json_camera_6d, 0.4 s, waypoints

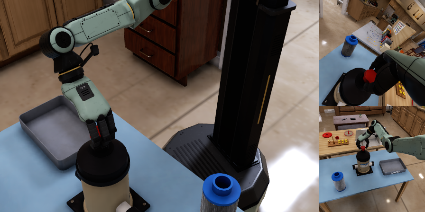R -163 70 1125, -1 74 67, 63 53 -57, 47, tips 21 24 149, 28 90 150, 5 90 149, -16 86 146. Camera 1155, 1 -74 -67
{"arm": {"position": [-0.163, 0.070, 1.125], "rotation": [0.777, -0.417, 0.471, 0.629, 0.530, -0.568], "gripper": 0.047, "thumb": [0.021, 0.024, 0.149], "index": [0.028, 0.090, 0.150], "middle": [0.005, 0.090, 0.149], "ring": [-0.016, 0.086, 0.146]}}

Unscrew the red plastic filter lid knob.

{"arm": {"position": [-0.163, 0.069, 1.123], "rotation": [0.971, -0.156, 0.183, 0.240, 0.658, -0.713], "gripper": 0.051, "thumb": [0.020, 0.021, 0.148], "index": [0.027, 0.091, 0.150], "middle": [0.005, 0.091, 0.149], "ring": [-0.016, 0.091, 0.146]}}
